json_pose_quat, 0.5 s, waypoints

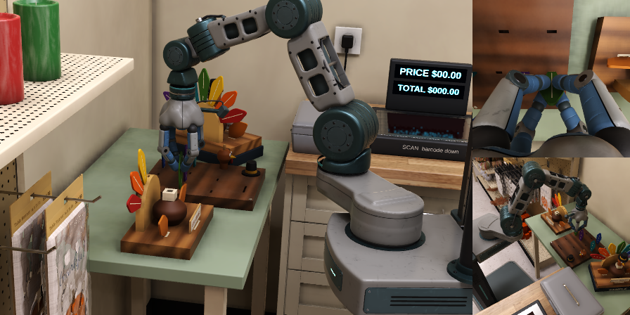R 465 -355 91, 0 0 -100, 85 53 0, 9, tips 0 -15 158, 15 0 158, 0 13 158, -14 0 158. Camera 461 1396 721, -7 -94 -33, -100 6 4
{"arm": {"position": [0.465, -0.355, 0.091], "rotation": [0.002, 0.483, 0.876, 0.001], "gripper": 0.009, "thumb": [0.000, -0.015, 0.158], "index": [0.015, 0.000, 0.158], "middle": [0.000, 0.013, 0.158], "ring": [-0.014, 0.000, 0.158]}}

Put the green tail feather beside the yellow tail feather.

{"arm": {"position": [0.465, -0.355, 0.108], "gripper": 0.000, "thumb": [0.000, -0.002, 0.149], "index": [-0.007, 0.000, 0.144], "middle": [0.000, -0.010, 0.144], "ring": [0.009, 0.000, 0.144]}}
